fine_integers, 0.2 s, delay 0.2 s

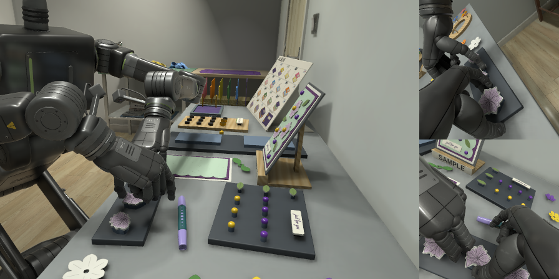R 589 -137 40, -17 30 -94, 86 51 0, 53, tips 15 0 124, 15 93 125, 6 44 75, -10 41 66, -22 39 60. L 524 -77 24, 3 -5 -100, -42 90 -6, 66, tips 15 -6 125, 24 -88 125, 6 -86 126, -10 -40 66, -22 -39 59. Base. Camera 956 -508 325, -50 80 -32, 84 54 3
58912,-13719,3968,-14010,-24553,-2482,5345,1488,9,12405,1473,9313,12542,636,4394,7455,-986,4066,6559,-2167,3878,5963,52392,-7685,2439,-6779,30477,-872,6585,1529,-577,12465,2369,-8759,12535,614,-8566,12551,-989,-4044,6602,-2163,-3929,5949,0,0,0

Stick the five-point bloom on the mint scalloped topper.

58461,-13889,4168,-13998,-24847,-3202,3419,1556,1438,12480,1581,8134,12629,637,4401,6986,-985,4068,6182,-2033,3974,5572,52254,-7552,1693,-6798,30601,-571,6689,1538,-652,12468,2365,-8780,12534,668,-8719,12641,-992,-4058,6605,-2144,-3928,5952,0,1,1
